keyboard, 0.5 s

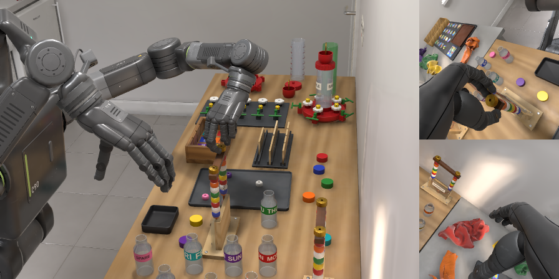R -149 482 824, 0 100 0, 98 0 -20, 96, tips 15 -12 123, 21 106 124, 4 106 125, -13 107 122, -28 104 102. L -6 667 1275, 0 100 0, 62 0 78, 29, tips 15 -25 125, 24 -69 125, 7 -69 125, -10 -41 66, -21 -39 59. Base. Camera 914, -2 46 89, 100 5 0

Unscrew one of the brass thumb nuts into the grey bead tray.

R> a1 s1 L> d1 s1 e20
